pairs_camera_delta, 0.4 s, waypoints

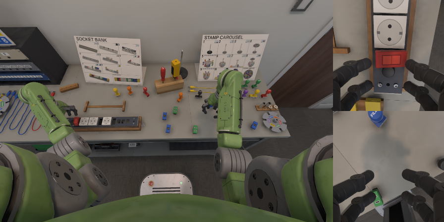R 249 4 765, 0 49 87, 87 43 -24, 39, tips 18 -28 146, 18 27 147, -18 27 147, -18 -28 147. L -539 46 784, -3 46 89, 2 89 -46, 47, tips 18 31 146, 18 -32 146, -18 -32 147, -18 32 146. Base. Camera 794, 0 -49 -87

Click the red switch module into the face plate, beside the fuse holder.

R: rotation rx=+0.0 ry=-0.1 rz=+0.0 grip=-1 thumb thumb_x=+0 thumb_y=+1 thumb_z=+0 index index_x=+0 index_y=+0 index_z=+0 middle middle_x=+0 middle_y=+0 middle_z=+0 ring ring_x=+0 ring_y=+0 ring_z=+0 | L: position x=+1 y=-2 z=-1 rotation rx=-1.1 ry=-1.9 rz=+1.0 grip=-31 thumb thumb_x=+0 thumb_y=-16 thumb_z=-1 index index_x=+0 index_y=+19 index_z=-2 middle middle_x=+0 middle_y=+19 middle_z=-2 ring ring_x=+0 ring_y=-19 ring_z=-2 | base forward=+0 left=+0 turn_left=+0.0
